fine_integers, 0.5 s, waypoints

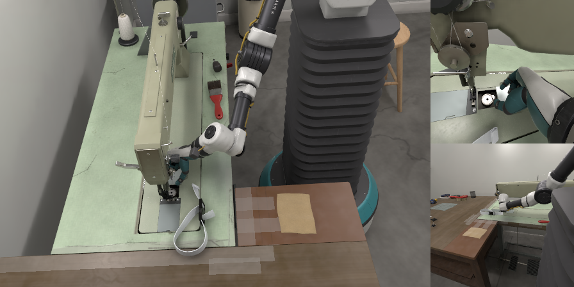R 429 -596 23, 31 -31 -90, -50 -85 13, 16, tips 16 25 124, 15 69 126, 6 44 71, -10 40 66, -21 39 59. Camera 1319 -397 1081, -70 -4 -71, 1 100 -7
42876,-59558,2285,27614,-7117,5657,1638,1569,2493,12410,1522,6890,12587,600,4373,7146,-955,3981,6562,-2119,3887,5892

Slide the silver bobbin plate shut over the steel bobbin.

34039,-60008,2005,26826,-6738,6139,1627,1554,2486,12408,1510,6862,12585,623,4368,7399,-957,3997,6629,-2120,3887,5966
